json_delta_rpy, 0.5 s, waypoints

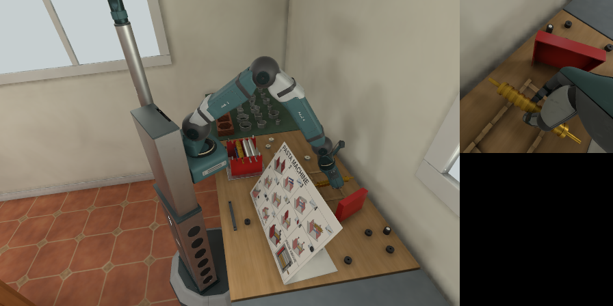R 482 -377 66, 47 34 -82, -23 -85 -48, 12, tips 15 27 124, 16 63 125, 6 45 62. Base. Camera -275 -782 865, 41 67 -62, 82 -57 -8

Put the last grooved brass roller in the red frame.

{"arm": {"position": {"x": 94.8, "y": 143.8, "z": 24.3}, "rotation": {"roll": -16.0, "pitch": -4.3, "yaw": 30.8}, "grip": 0.00, "thumb": {"thumb_x": 2.7, "thumb_y": 19.6, "thumb_z": -5.9}, "index": {"index_x": 3.2, "index_y": -20.3, "index_z": -7.4}, "middle": {"middle_x": 0.0, "middle_y": -0.5, "middle_z": 0.6}}}
